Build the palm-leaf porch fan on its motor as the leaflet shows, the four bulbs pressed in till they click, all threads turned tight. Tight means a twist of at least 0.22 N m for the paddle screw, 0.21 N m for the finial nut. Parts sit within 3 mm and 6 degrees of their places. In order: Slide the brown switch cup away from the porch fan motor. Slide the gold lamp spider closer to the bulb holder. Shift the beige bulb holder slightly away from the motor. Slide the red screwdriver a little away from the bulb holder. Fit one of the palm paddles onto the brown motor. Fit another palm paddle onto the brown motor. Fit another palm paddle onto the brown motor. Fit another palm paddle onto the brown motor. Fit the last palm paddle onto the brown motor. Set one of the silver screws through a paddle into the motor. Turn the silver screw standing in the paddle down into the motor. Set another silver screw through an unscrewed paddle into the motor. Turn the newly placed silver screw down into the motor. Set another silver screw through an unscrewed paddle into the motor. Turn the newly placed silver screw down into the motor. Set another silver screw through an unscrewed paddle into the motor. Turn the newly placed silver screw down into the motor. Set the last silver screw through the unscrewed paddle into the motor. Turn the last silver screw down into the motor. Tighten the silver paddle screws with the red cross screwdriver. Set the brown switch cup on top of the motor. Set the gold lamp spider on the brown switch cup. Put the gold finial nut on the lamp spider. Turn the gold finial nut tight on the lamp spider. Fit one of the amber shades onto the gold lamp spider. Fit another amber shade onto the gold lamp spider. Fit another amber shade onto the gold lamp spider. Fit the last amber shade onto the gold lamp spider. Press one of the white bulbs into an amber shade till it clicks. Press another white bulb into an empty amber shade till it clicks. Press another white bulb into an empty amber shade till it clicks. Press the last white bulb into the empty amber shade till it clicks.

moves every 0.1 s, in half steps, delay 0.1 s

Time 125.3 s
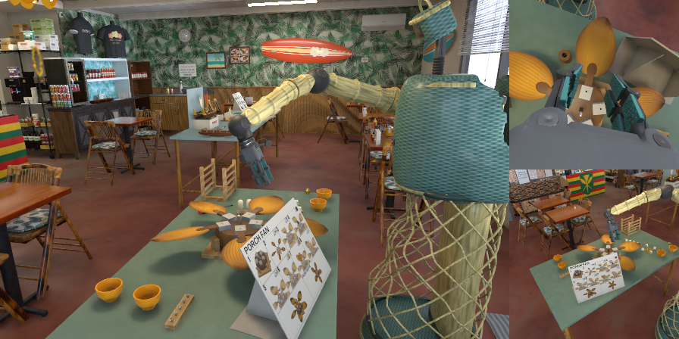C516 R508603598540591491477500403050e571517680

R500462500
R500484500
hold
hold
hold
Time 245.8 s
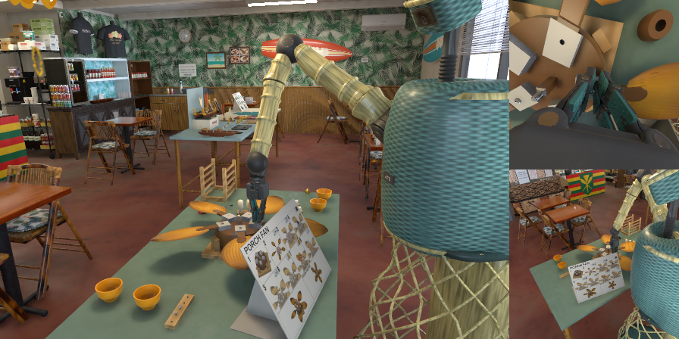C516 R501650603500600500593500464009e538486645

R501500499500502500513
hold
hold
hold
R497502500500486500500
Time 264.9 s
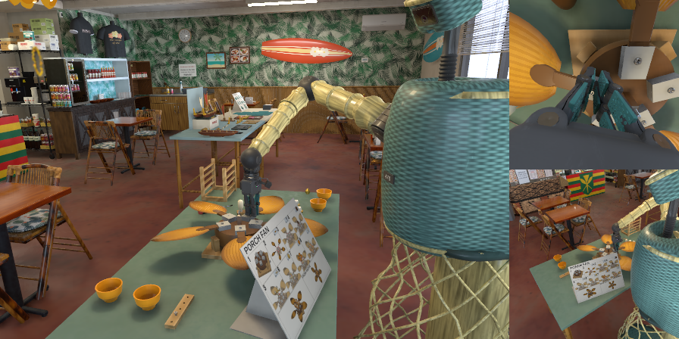C516 R495650617500600500435500424009e564529690

R490500496500600500500e488498495
R489500498500602500500e487500493
R489500500500604500500e490496493
R489500503500606500500e493496493
R489500506501608499500e494500497
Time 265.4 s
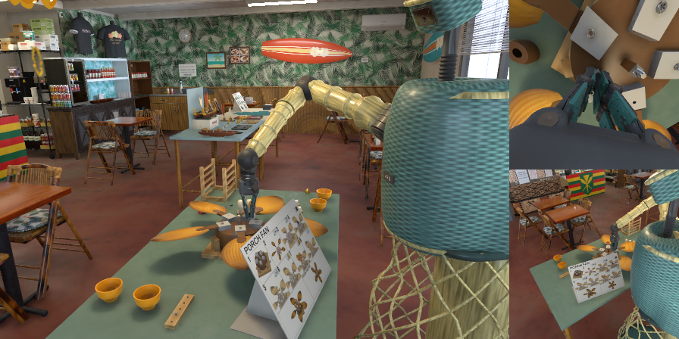C516 R491650615500600500400500509009e561528688

R490500507501606499500e496502499
R493500510500606500500
R495500512500606500500e501502501
R498500511501606499500e503502503
R499500513501606499500e504506504
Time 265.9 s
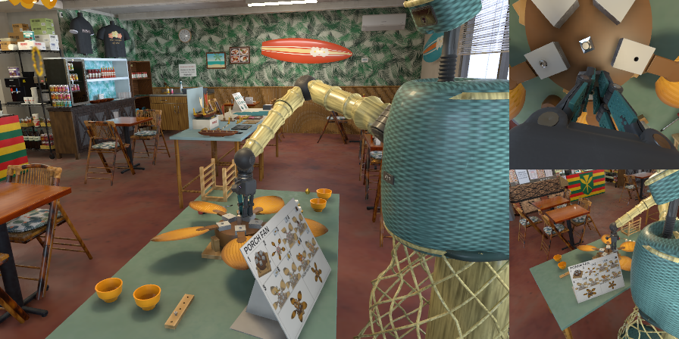C516 R488650617500600500453500589009e561528688

R502500513501606499500
R505500513500606500500
R508500512499606499500e514506508
R512500511500606497500e517508511
R513500509500606497500e517508511
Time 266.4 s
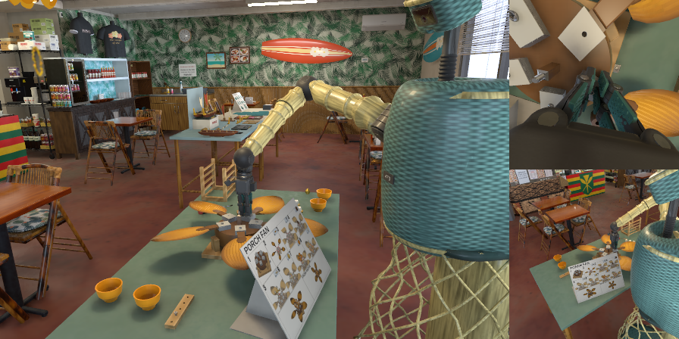C516 R488650621500600500548500588009e564529690

R514500508500606497500e513510509
R516500504499604499500e513512509
R516500501499602499500e517506511
R515500498499602499500e514508508
R517500497499602499500e516510509
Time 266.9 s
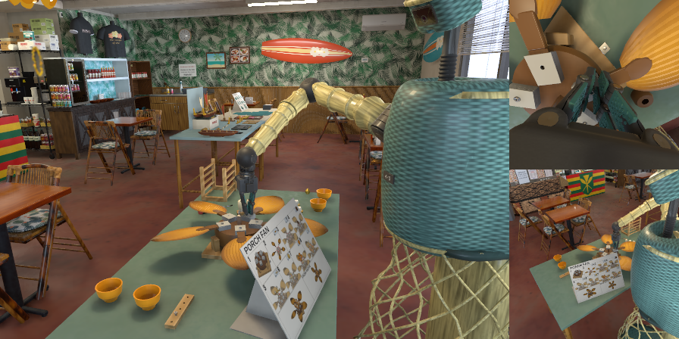C516 R491650623500600500600500509009e568531693

R513500495499590499500e510506507
R511500494499574499500e506506505
R507500496499548499500e503508503
R504500496e501504501
R501500496500504500500e500502500
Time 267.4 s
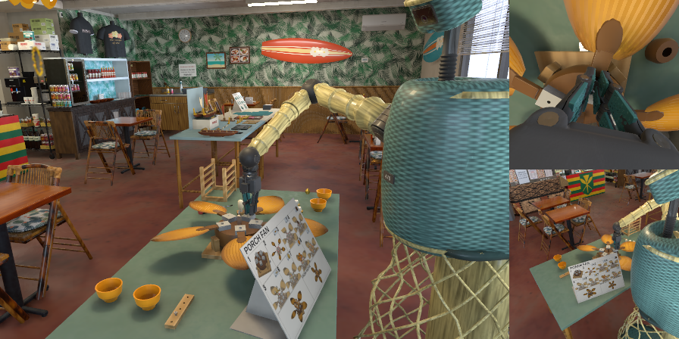C516 R494650623500600500585500447009e570533694

Re500498500
hold
hold
R501500499500500500513
hold
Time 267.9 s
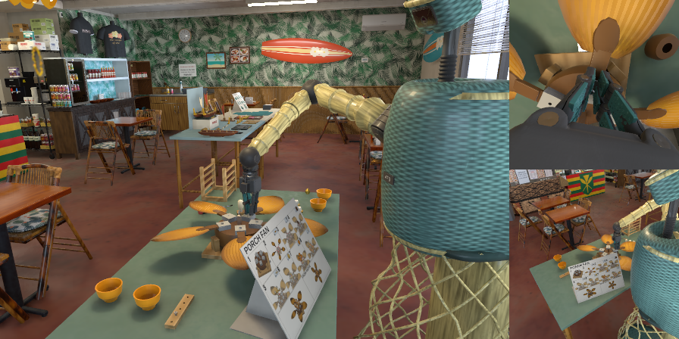C516 R494650623500600500584500446009e570533694

hold
hold
R499502499500486500500
R496502502500464500500
R493502502500438500500
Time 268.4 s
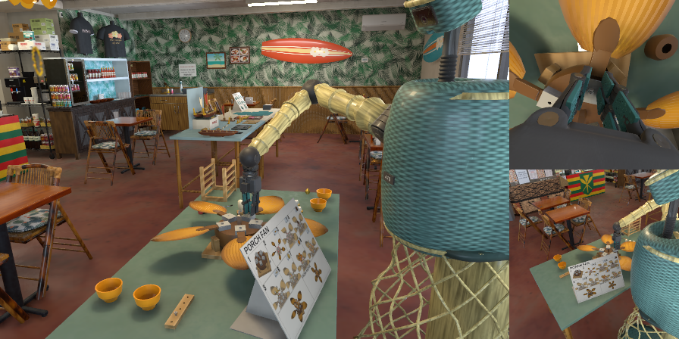C516 R494650623500600500588500452022e570532694

R489502500500416500500e493492496
R487502499500402500500e487498493
R487502499500398500500e487496493
R487502496500396500500e484492491
R488502492500398500500e483492489
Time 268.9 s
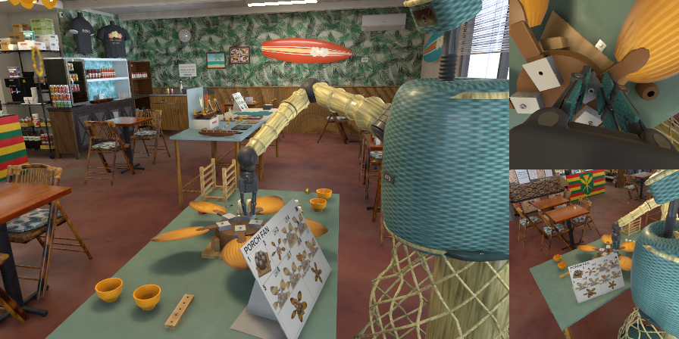C516 R491650623500600500595500533022e566531692

R490502490500398500500e483492489
R493502490500396500500e484494491
R495502487500394500500e484496491
R497502486499394501500e485492489
R498502485500394500500e487492491
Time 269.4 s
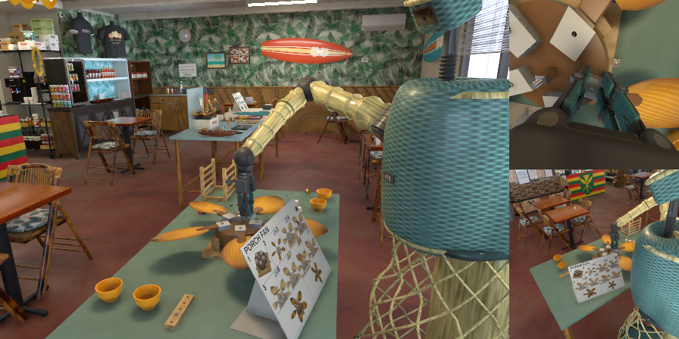C516 R488650620501600500525500597022e562528689

R501502484501394501500e490496493
R502502486500394500500e493498496
R508502488500394500500e496496496
R511502488500394500500e499496499
R512502490500392500500
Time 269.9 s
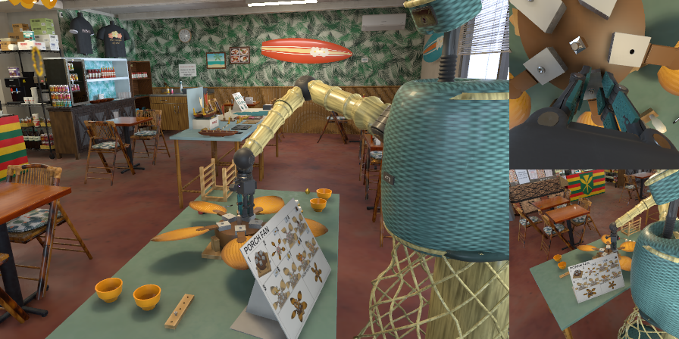C516 R489650617500600500432500574022e561528688

R512502492500394500500e503502503
R514502497500396500500e506506505
R514502500500396500500e509502505
R513502501500398500500e510502507
R511502502500400500500e512506508
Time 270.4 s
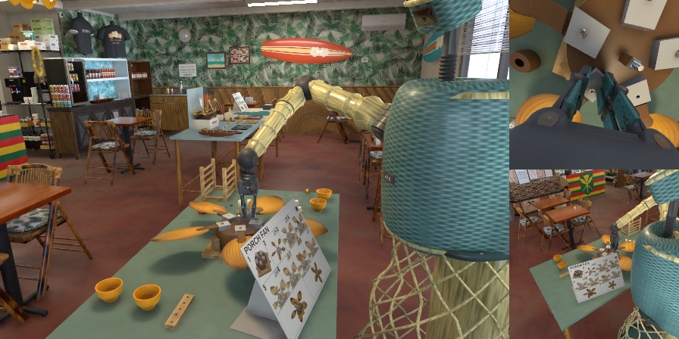C516 R493650616500600500401500483022e562528689

R512502505500400500500e513506509
R510502510500400500500e516504509
R509502511500400500500e514504508
R506502508500414500500e512506508
R503502506500432500500
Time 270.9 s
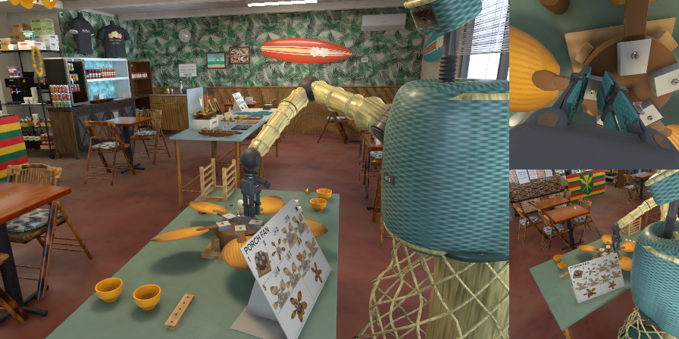C516 R495650618500600500455500411022e566529692

R500502503500462500500
R499502501500486500478
R500502500
hold
hold
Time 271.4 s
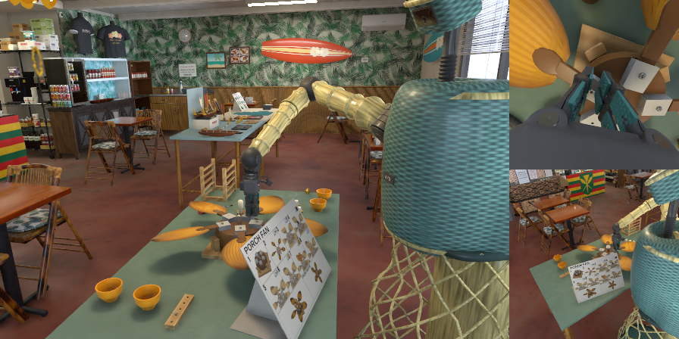C516 R496650618500600500478500402010e567529692

R501500499500502500500
R500500497500520500500
R498500493500544500500
R497500492500568500500e493500496
R494500492500588500500e493502496
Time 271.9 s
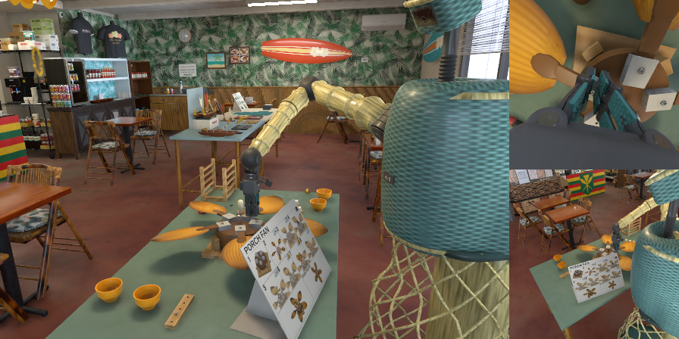C516 R495650618500600500457500410009e565529691

R491500492500598500500e488500495
R490500493500600500500e487498493
R490500496500602500500e488494492
R489500498500604500500e490498493
R489500500500604500500e491500495
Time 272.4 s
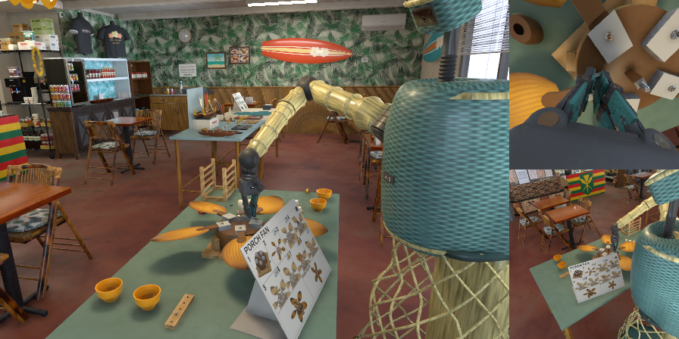C516 R492650615500600500402500481009e562528689

R489500503500606500500e493498496
R490500507501606499500e494500497
R492500509501606499500e497504500
R493500510501606499500
R496500513500606500500
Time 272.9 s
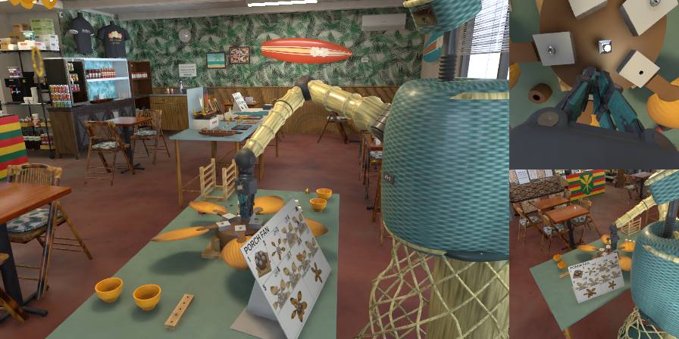C516 R489650617500600500430500571009e560528688

R498500511500606500500e506502503
R502500513501606499500e509506505
R503500514500606497500e510506507
R508500512499606499500e512506508
R509500511501608499500e513504509
